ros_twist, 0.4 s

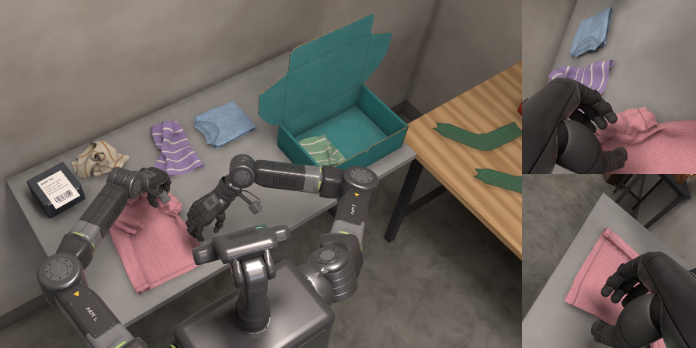R 404 -133 84, 0 5 -100, 5 100 5, 32, tips 15 24 125, 21 70 126, 4 70 125, -13 71 122, -28 73 109. L 573 -75 97, 0 -1 -100, -50 86 -1, 31, tips 15 -24 125, 21 -70 126, 4 -70 125, -13 -71 122, -28 -73 109. Base. Camera -388 303 1560, 48 -36 -80, -57 -82 3

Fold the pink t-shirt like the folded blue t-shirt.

right_twist: {linear: {x: -0.019, y: 0.043, z: -0.075}, angular: {x: 0.00, y: 0.00, z: 0.10}}
right_gripper: {position: 0.032}
right_thumb: {thumb_x: 0.000, thumb_y: 0.000, thumb_z: 0.000}
right_index: {index_x: 0.000, index_y: 0.000, index_z: 0.000}
right_middle: {middle_x: 0.000, middle_y: 0.000, middle_z: 0.000}
right_ring: {ring_x: 0.000, ring_y: 0.000, ring_z: 0.000}
right_little: {little_x: 0.000, little_y: 0.000, little_z: 0.000}
left_twist: {linear: {x: -0.004, y: -0.094, z: -0.080}, angular: {x: 0.00, y: 0.00, z: 0.00}}
left_gripper: {position: 0.031}
left_thumb: {thumb_x: 0.000, thumb_y: 0.000, thumb_z: 0.000}
left_index: {index_x: 0.000, index_y: 0.000, index_z: 0.000}
left_middle: {middle_x: 0.000, middle_y: 0.000, middle_z: 0.000}
left_ring: {ring_x: 0.000, ring_y: 0.000, ring_z: 0.000}
left_little: {little_x: 0.000, little_y: 0.000, little_z: 0.000}
cmd_vel: {linear: {x: 0.000, y: 0.000}, angular: {z: 0.000}}
